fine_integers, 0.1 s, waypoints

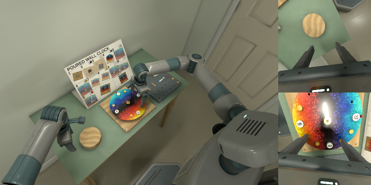R 581 -180 47, 0 0 -100, 95 -30 0, 123. L 584 287 155, 0 0 -100, -90 44 0, 80. Base. Camera 198 318 980, 35 -47 -81, -73 -68 8
58080,-18022,4721,-25278,-18612,-54,12341,58356,28651,15526,-16673,26617,-56,8003,0,0,0

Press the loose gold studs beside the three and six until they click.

58077,-18024,3722,-25320,-18642,34,12441,58582,28559,15510,-16740,26634,50,8003,-33,6,1
